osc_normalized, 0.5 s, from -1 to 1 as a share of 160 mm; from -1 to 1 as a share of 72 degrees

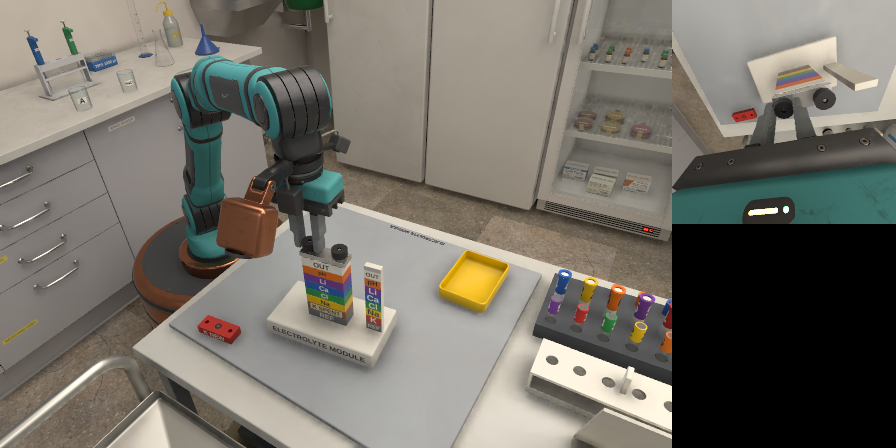R 928 -14 197, 0 0 -100, 86 52 0, 24. Camera 1478 -254 649, -72 38 -58, 50 86 -7

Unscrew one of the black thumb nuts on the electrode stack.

[0.000, 0.000, 0.000, 0.001, -0.001, 0.795, 1.00]
